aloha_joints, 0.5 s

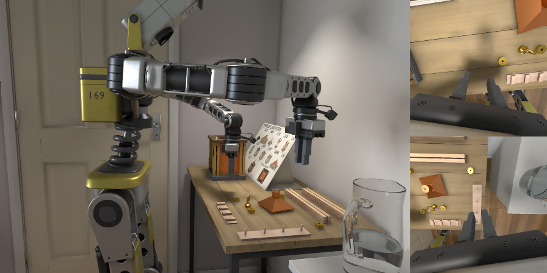R joints 86 26 -87 74 -94 90 25, 535 -137 1015, 0 0 -100, 38 -92 0, 16. L joints 71 53 -97 112 -109 75 52, 375 210 887, -1 0 -100, -20 -98 0, 36. Torso joints 490. Base. Camera 218 -959 1199, 4 99 -14, 100 -4 2
[1.244, 0.919, -1.691, 1.963, -1.901, 1.310, 0.902, 0.33, 1.495, 0.457, -1.512, 1.284, -1.641, 1.575, 0.429, 0.14, 0.490, 0.000, 0.000, 0.000]

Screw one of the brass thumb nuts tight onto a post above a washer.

[1.125, 0.668, -1.685, 1.770, -2.005, 1.269, 1.314, 0.33, 1.495, 0.458, -1.512, 1.285, -1.641, 1.575, 0.430, 0.14, 0.490, 0.000, 0.000, 0.000]
